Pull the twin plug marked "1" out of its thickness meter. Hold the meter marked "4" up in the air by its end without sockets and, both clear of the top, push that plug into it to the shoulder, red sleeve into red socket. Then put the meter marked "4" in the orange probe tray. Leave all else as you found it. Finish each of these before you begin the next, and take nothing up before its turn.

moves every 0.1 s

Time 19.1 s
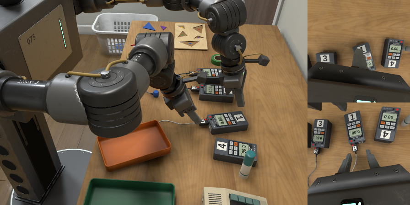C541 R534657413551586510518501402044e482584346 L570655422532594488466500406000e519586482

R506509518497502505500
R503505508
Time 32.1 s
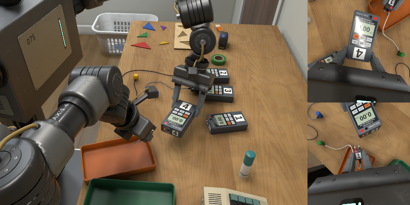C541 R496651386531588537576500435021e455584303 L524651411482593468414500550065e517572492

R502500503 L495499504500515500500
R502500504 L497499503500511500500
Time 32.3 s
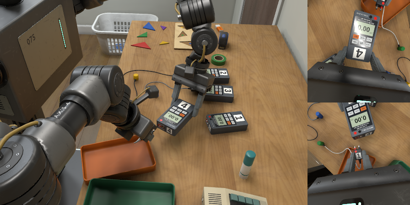C541 R496651387531588537576500435021e456583304 L523651412478593470420500560065e516571491

R503500504 L498499502500507500500
R504500504
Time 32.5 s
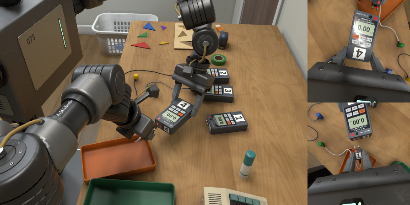C541 R497651388531588537576500435021e456584305 L523651413477593472424500564065e516570490

R504499505 L500499501
R503499505 L500499501499500501500
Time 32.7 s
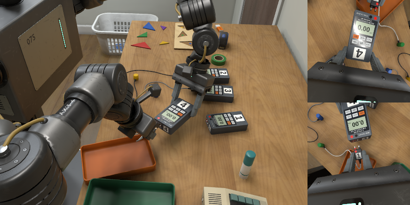C541 R498651389531588537576500435021e457583306 L523651413476593472424500565065e516570490

R503500504
R502500502
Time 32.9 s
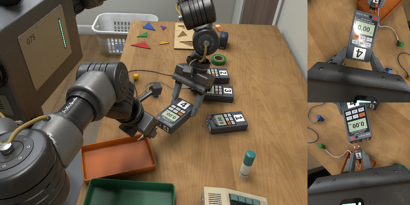C541 R498651390531588537576500435021e458583306 L523651413476593471424500565065e516570491

R501500501 L500499500500500500500
hold
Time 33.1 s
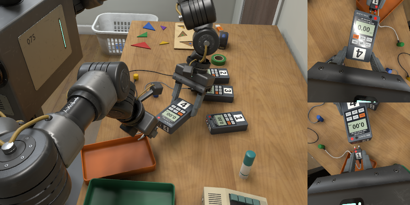C541 R498651390531588537576500435021e458584307 L523651413476593471424500565065e516570490

hold
hold
R501499503
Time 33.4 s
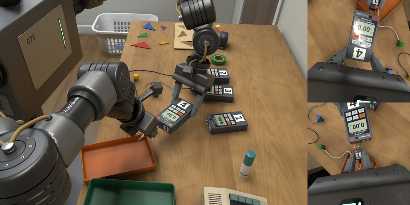C541 R498651390531588537576500435021e458584307 L523651413476593472424500565065e516570490

R502499504
R503499505
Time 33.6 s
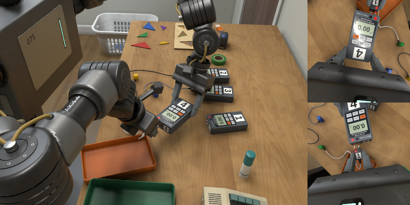C541 R499651391531588537576500435021e459583307 L523651413476593472424500565065e516570490

R503499504
R503499504
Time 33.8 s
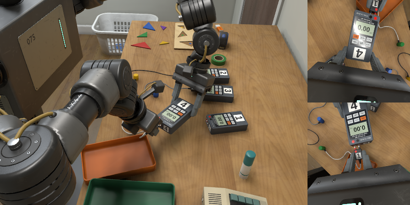C541 R500651392531588537576500435021e460583308 L523651413476593472424500565065e516570490

R503500504
R503500504 L499499500
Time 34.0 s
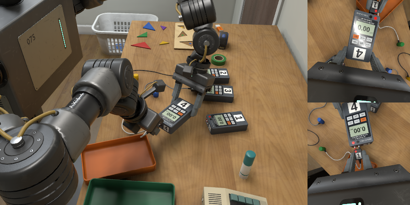C541 R500651392531588537576500435021e461583309 L523651413476593472424500565065e516570490

R504500505
R503499504 L498499499499500501500
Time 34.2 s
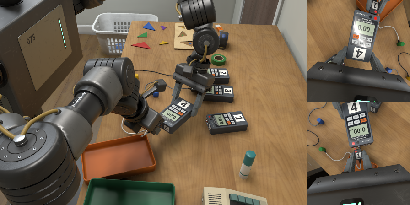C541 R501651393531588536576500435021e461583310 L523651413476593472424500565065e516570490

R502499503501500499500
hold
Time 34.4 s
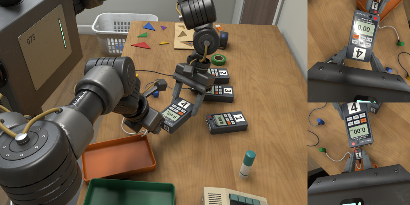C541 R501651393531588536576500435021e462583310 L523651413476593472424500565065e516570491

hold
R503499504 L497499497
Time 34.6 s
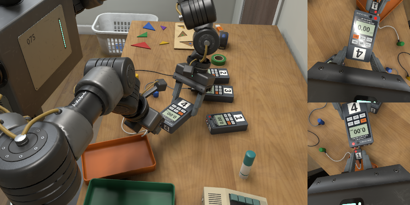C541 R501651393531588537576500435021e461583310 L523651413476593472424500565065e516570491

R505499506501500499500 L496500496
R506499507 L495500496498500501500
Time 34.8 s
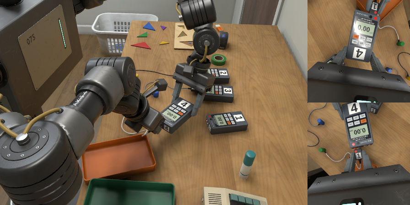C541 R501651393531588536576500435021e462583310 L523652413476593472424500565065e516570490

R506499508502500498500 L494500495
R507499508502500497500 L493499494498500502500
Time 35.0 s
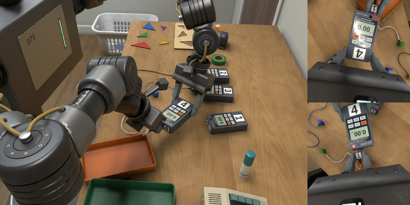C541 R502651394531588536576500435021e462583311 L523652413476593471424500565065e516570491

R507499508 L493499493
R507498508 L493499492498500502500
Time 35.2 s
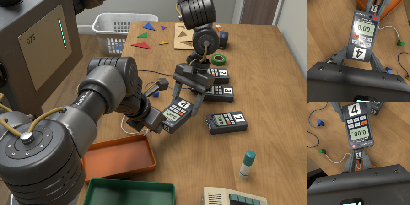C541 R502651394531588536576500436021e463584311 L523652414476593472424500564065e516570491

hold
R504497506502500498500 L493499493
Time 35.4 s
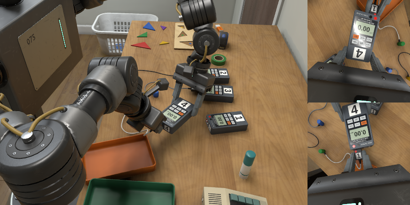C541 R502651394531588536576500435021e463584311 L523652414476593472424500565065e516570491

R502497503 L494498494498500502500
R500498500501500499500 L496498496499501501500
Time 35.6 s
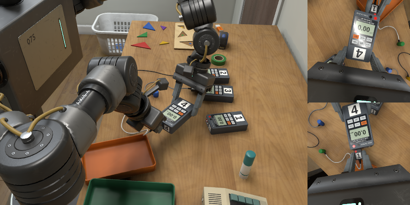C541 R502651394531588536576500435021e462584311 L523652413476593472424500565065e516570491

R498499499500500500500 L498498497
R497499498
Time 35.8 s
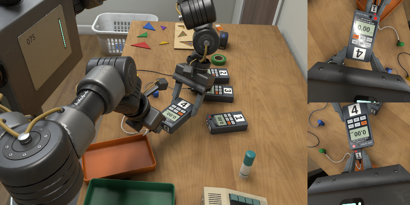C541 R502651394531588536576500435021e462583311 L523651413476593472424500565065e516570490

R497500497 L499499500500500500500
hold
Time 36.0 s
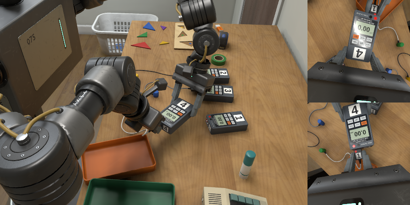C541 R501651393531588537576500435021e462583310 L522651413476593471424500565065e516570490

hold
L501499501
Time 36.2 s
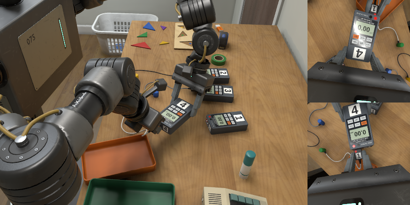C541 R501651393532587537576500435021e461584310 L522651412476593472424500565065e516570490

hold
hold
R499500499499500501513
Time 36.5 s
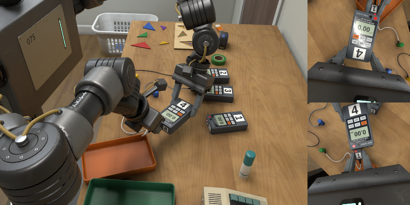C541 R501651393531588537576500435021e461584310 L522651412476593472424500565065e516570490

R499499500
hold
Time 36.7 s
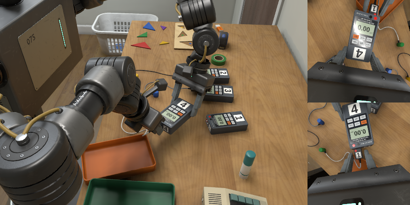C541 R501651393531588536576500435034e462583310 L523651413476593472424500565065e516570490

R500496500
R497491497500500499500
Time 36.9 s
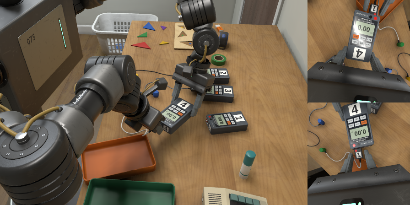C541 R501650393531588536576500435034e462583310 L523651413476593472424500565065e516570490

R494486493500501499500
R491487487500505501500
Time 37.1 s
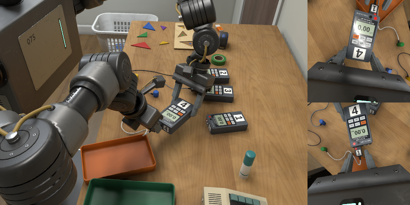C541 R500647391532588536576499435034e460581309 L523651413476593472424500565065e516570490

R489491482499510502500
R487499477498515503500
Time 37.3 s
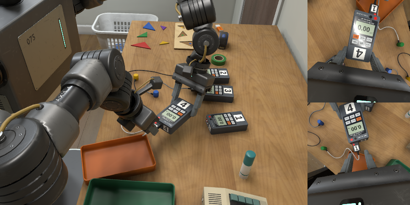C541 R497645387533589532570500428034e458579307 L523651413476593472424500565065e516570490

R487506475498518503500e490492493
R487510473498520504500e491493494
